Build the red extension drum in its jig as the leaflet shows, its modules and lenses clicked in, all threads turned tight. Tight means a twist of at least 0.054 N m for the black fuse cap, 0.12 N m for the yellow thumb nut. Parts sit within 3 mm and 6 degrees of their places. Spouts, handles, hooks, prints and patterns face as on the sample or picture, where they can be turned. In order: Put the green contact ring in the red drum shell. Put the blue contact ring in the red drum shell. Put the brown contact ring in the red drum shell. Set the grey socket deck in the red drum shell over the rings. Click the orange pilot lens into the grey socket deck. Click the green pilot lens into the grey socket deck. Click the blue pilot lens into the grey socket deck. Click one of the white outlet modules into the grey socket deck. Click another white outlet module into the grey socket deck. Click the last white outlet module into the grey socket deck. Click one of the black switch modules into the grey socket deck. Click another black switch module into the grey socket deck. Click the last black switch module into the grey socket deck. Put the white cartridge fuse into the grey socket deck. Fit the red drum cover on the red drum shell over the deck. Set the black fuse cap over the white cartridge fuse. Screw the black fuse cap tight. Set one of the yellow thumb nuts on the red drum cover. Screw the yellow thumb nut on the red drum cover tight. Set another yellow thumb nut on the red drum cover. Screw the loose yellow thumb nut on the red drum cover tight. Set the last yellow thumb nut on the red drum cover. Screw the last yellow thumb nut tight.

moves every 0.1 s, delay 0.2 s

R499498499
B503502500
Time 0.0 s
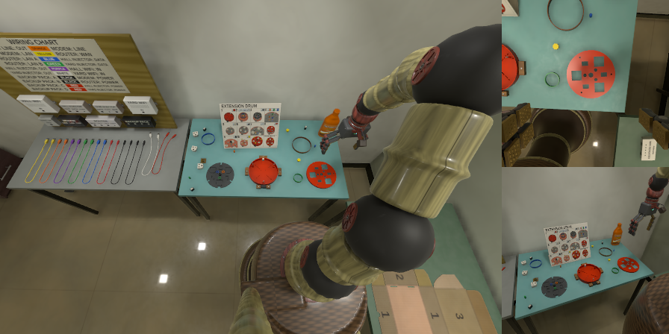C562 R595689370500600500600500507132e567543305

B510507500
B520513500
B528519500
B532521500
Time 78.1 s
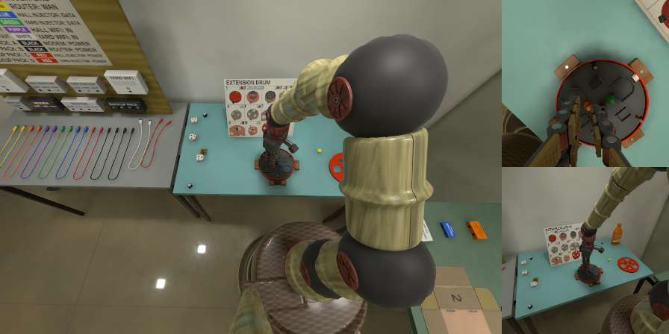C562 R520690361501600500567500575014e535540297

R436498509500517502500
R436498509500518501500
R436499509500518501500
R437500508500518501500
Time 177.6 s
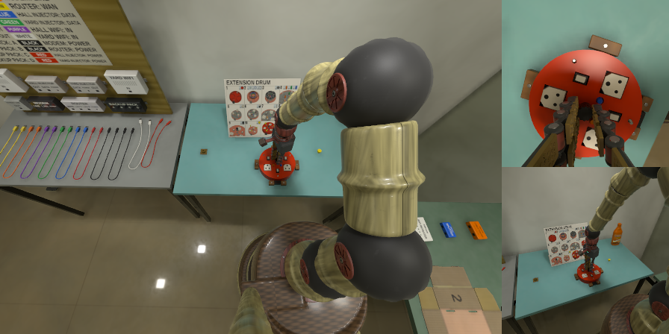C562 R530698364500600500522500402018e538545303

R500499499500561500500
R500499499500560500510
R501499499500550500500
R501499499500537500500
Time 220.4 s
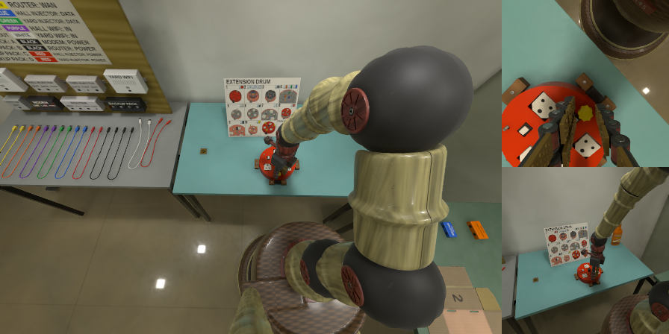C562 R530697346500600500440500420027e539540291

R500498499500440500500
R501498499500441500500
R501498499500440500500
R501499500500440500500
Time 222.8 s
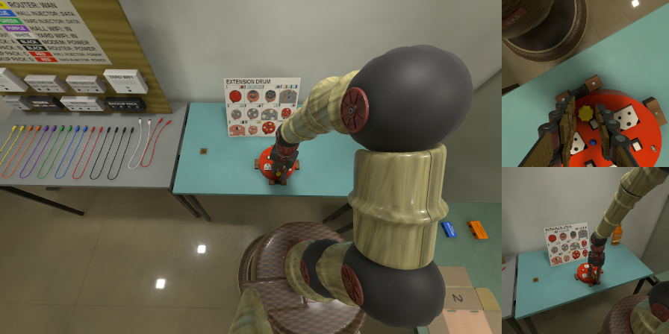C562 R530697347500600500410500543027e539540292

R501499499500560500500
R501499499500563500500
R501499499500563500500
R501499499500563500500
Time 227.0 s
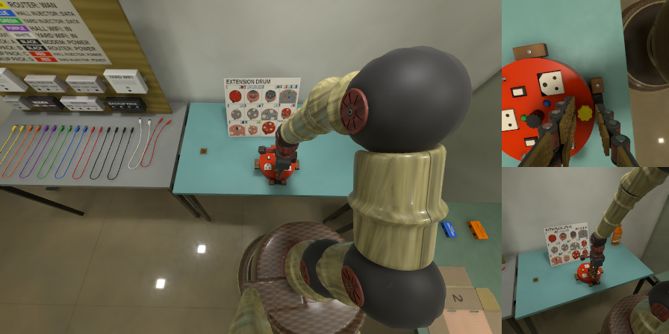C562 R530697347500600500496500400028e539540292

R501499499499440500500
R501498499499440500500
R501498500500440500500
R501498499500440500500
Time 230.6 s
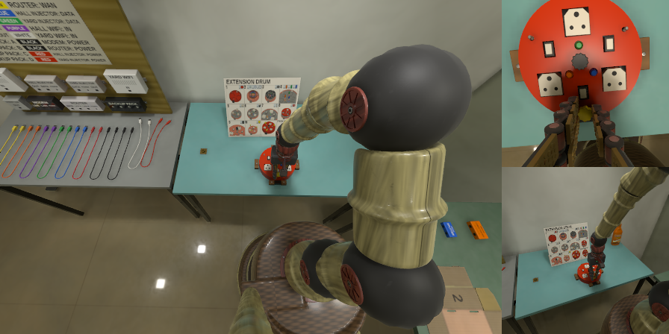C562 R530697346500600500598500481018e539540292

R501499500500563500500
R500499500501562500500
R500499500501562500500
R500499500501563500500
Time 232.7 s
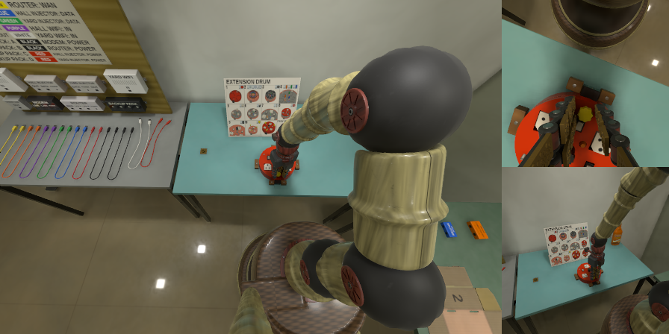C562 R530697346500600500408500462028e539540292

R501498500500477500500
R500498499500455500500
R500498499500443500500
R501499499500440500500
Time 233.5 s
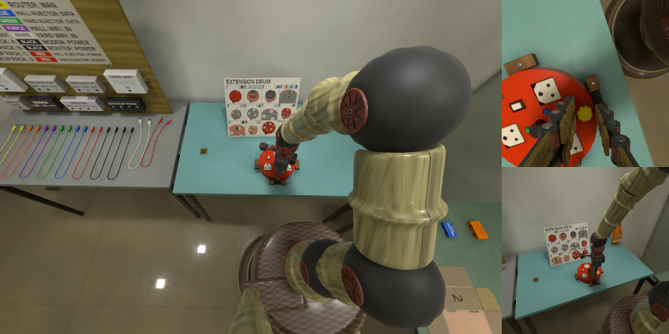C562 R530698347500600500476500403028e539540292

R501498500500440500500
R501499500500440500500
R501499500500440500500
R501499499500440500500
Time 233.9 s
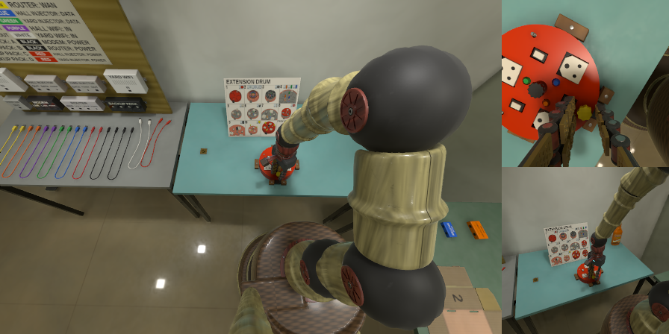C562 R530697346500600500556500417028e539540292

R501498499500440500500
R501498499500440500500
R501498499500441500500
R501499499500441500500
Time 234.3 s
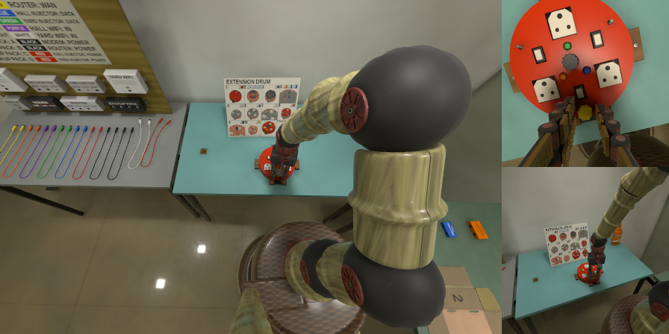C562 R530697346500600500599500487028e539540292

R500499499500440500500
R500499500500440500500
R501498500500440499500
R501498500500440500500
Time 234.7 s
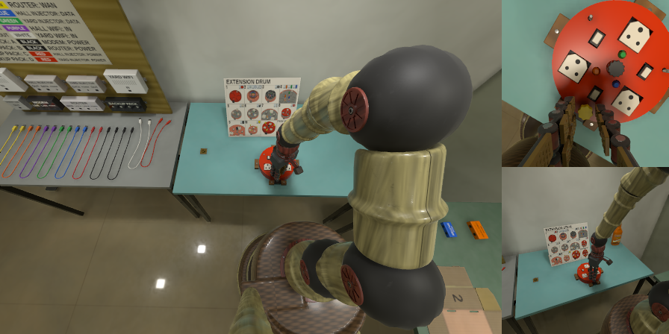C562 R530697346500600500577500564028e539540292

R501498499500440500500
R501499499500440500500
R501498499500440500500
R501498499500440500500
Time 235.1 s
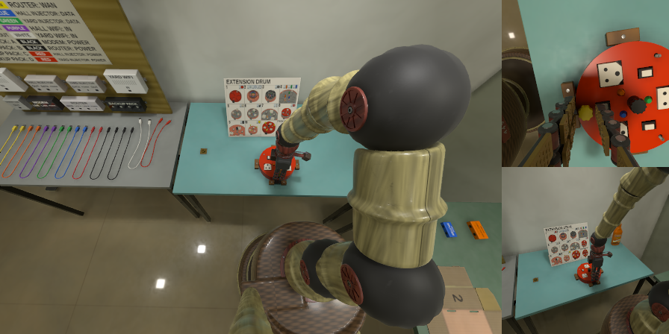C562 R530697347500600500493500600028e539540292

R501498499500440500500
R500499499500443500481
R500499500500460500500
hold
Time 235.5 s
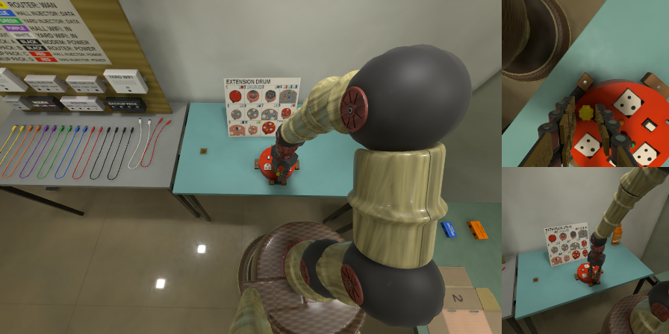C562 R530697346500600500428500569028e539540292

R501498499500517500500
R501498499501545501500
R501498499501560501500
R501498499500563500500
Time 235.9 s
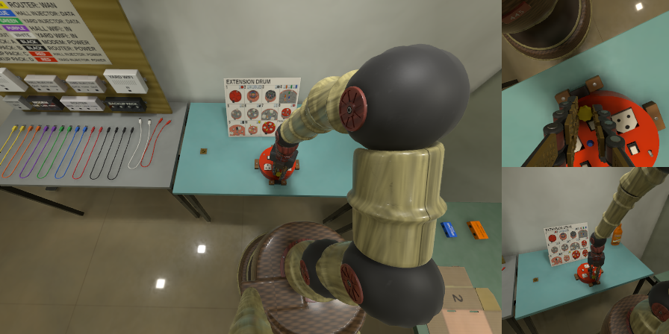C562 R530697347500600500412501548019e539540292

R501498499500563500500
R501498499500563500500
R501498499500563500500
R501498500500563500500
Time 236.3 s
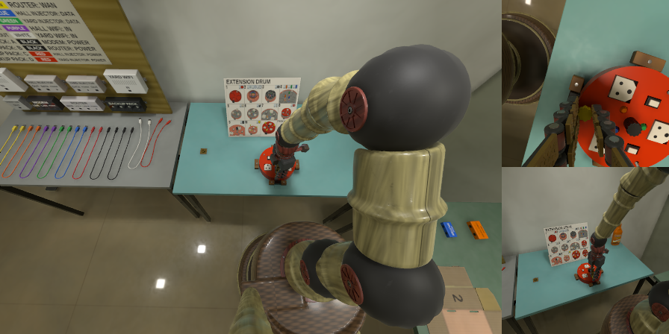C562 R530697346500600500478500598018e539540292

R501498500500563500500
R501498500500563500500
R501498499501563500500
R501498499501563500500
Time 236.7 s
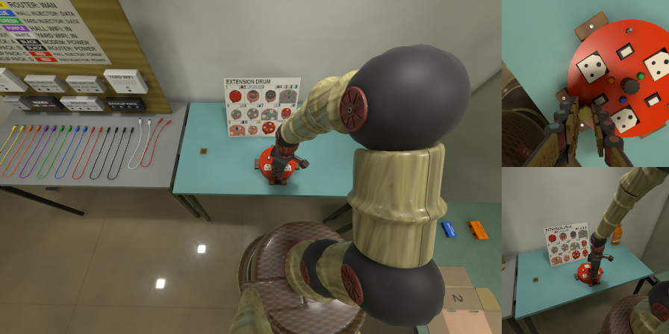C562 R530698346500600500561500579017e539540292

R500498499501563500500
R500498500501562500500
R501499500501562500500
R501499500501563500500
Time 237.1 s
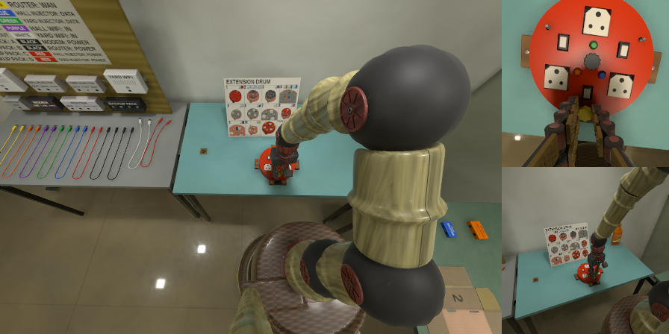C562 R530698346500600499600500503017e539540292

R501499499500563500500
R501499499500563500500
R501499499500563500500
R501499499500563500500
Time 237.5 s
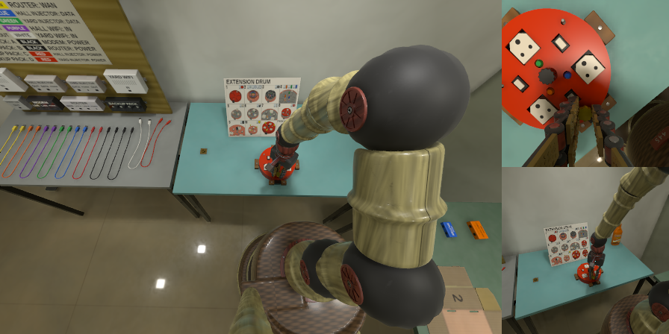C562 R530698347500600500566500425017e539540292

R501499499501563500500
R501499499501563500500
R501499500500563500500
R501499500500561500500
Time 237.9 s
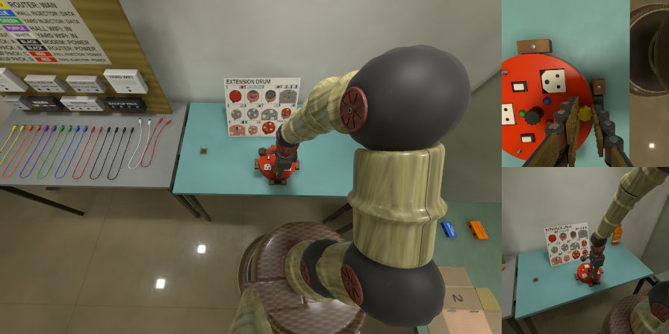C562 R530698346500600500474500404017e539540292

R501499499500551500500
R501499499500537500500
R501499499500498500500
R501499499500486500500
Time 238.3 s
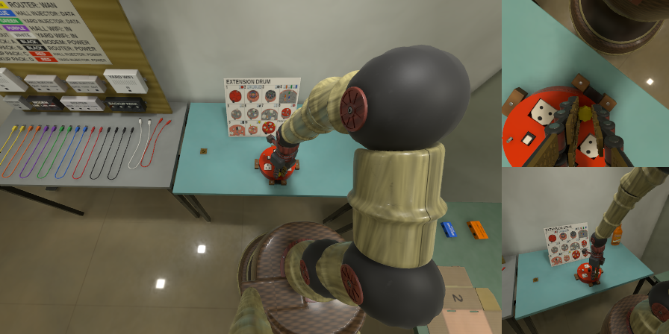C562 R530698347500600500417500444017e539540292

hold
hold
hold
hold
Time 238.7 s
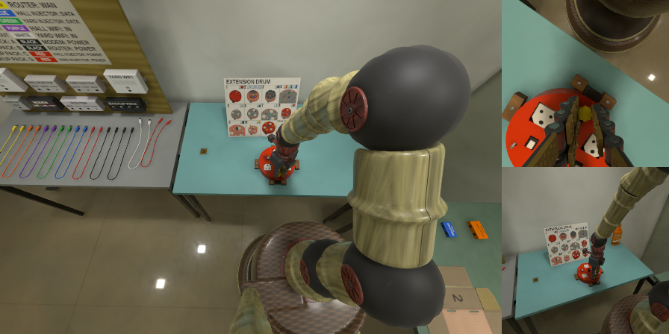C562 R530698347500600500418500443017e539540292

R501499499500501500500
R501499499500509500500
R500499499500517500500
R500499499500514500500
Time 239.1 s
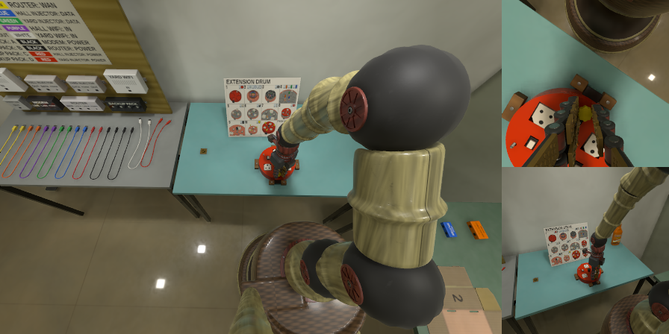C562 R530698346500600500417500444017e539540292

R501499499500507500500
hold
hold
R501499499500501500511
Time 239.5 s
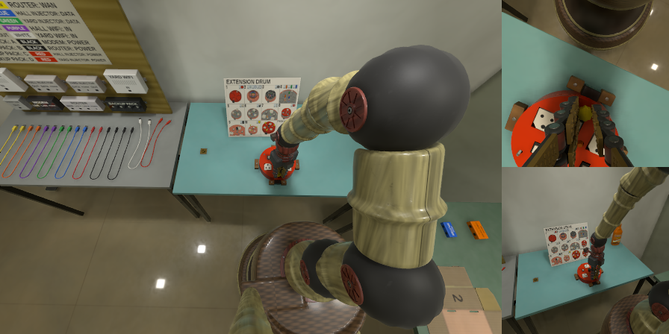C562 R530698346500600500410500457017e539540292

hold
hold
hold
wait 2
R501498500
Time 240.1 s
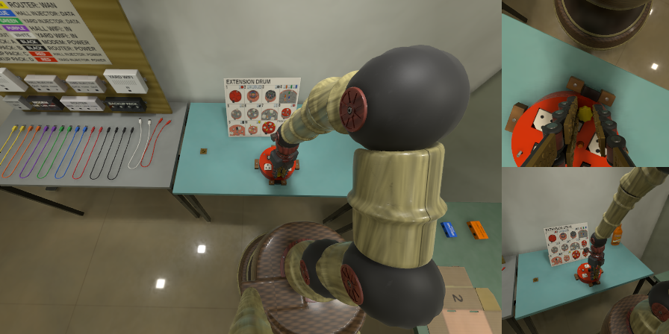C562 R530698346500600500409500458024e539540292

R501495500
R501492500
R503485501
R507480504500499500500
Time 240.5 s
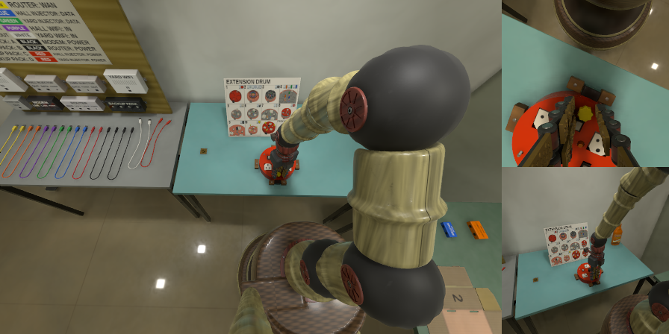C562 R530697346500600500409500458028e539540292

R514477511500493500500
R522479518500487500507
R531484527500480500500
R537490532500475500500
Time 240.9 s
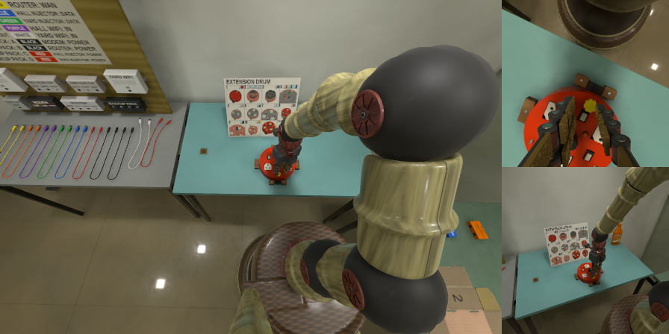C562 R533691349500600500411500455028e541537288

R538495535500470499500
R537496537500466499500
R535498538501462499500
R533498540501460499500
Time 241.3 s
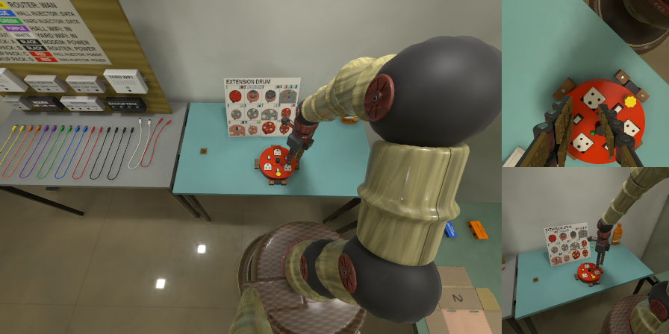C562 R546686361499600500430499428035e545538293

R530499542501457499500
R527499544500455499500
R523499545500454499500
R519498547501453500500
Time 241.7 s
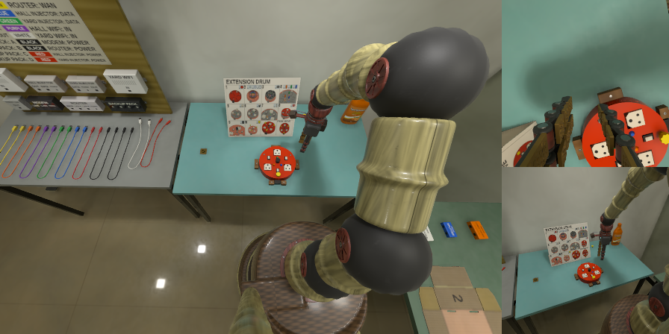C562 R559686377500600500479500402035e551543304

R515499548501453500500
R512499550501454500500
R509500550501455499500
R506501551501456499500
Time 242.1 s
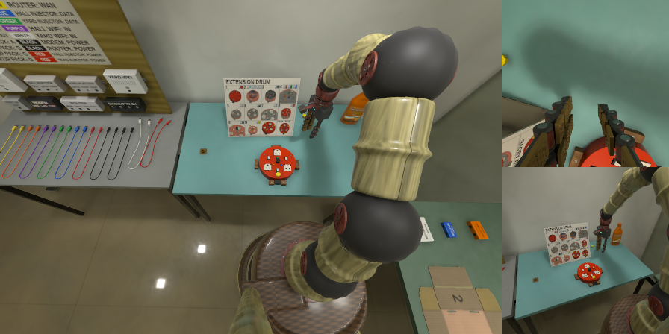C562 R568686396499600499543500410035e555550317

R503505550501458500500
R501509549501460500500
R500515544501464500500
R499519538501467500500
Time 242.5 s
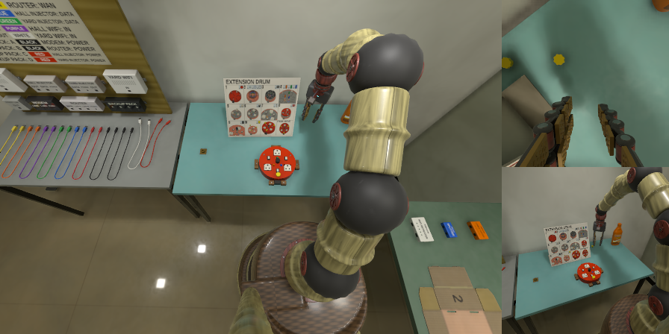C562 R571687416500600499587500451035e557560330

R499521528501472500500
R499520518501477500500
R499514508501484500500
R500508502501490500500
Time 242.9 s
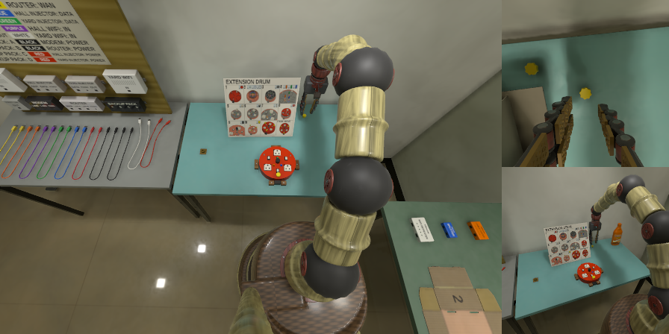C562 R571695432500600499600500496035e558574342

hold
hold
R500499499501500500500
hold
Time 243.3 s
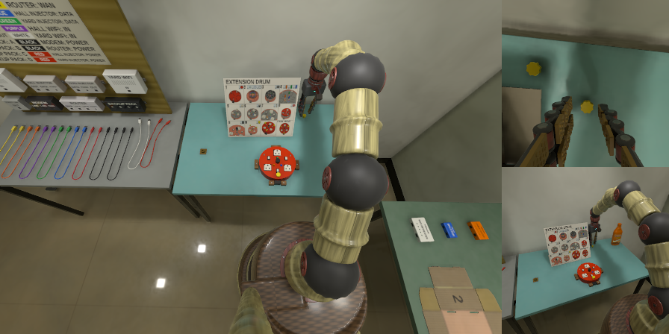C562 R571699435500600499599500512035e558578345

hold
R500500499500501499500
R501504498
R501509498
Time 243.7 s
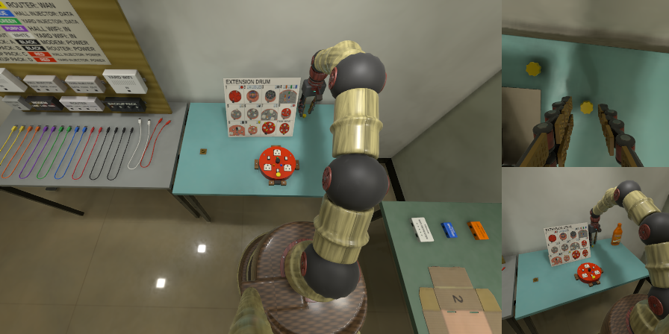C562 R571700435500600500599500513035e558578344

R501512498
R500511499
R500507500500500500473
hold
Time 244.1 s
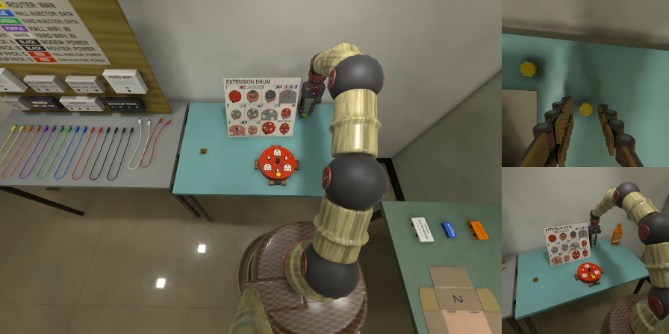C562 R572703434500600500599500512035e558580345

hold
hold
hold
hold
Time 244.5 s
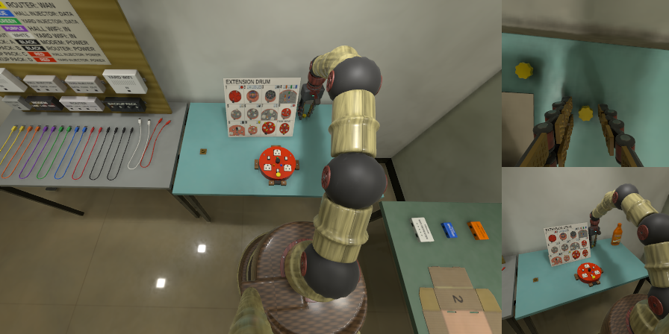C562 R572706435500600500599500512031e558581346

hold
hold
hold
hold
